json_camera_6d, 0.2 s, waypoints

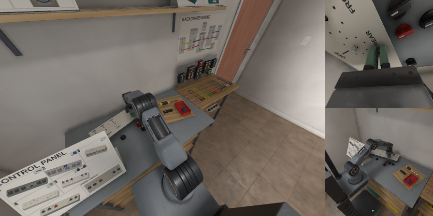R -244 55 906, -1 70 71, 51 61 -60, 9. Base. Camera 750, 0 -71 -71
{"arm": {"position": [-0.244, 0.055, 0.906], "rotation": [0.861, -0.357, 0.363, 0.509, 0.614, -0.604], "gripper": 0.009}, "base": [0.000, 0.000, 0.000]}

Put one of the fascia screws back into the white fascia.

{"arm": {"position": [-0.243, 0.056, 0.908], "rotation": [1.000, 0.005, 0.007, 0.002, 0.710, -0.705], "gripper": 0.000}, "base": [0.000, 0.000, -0.001]}
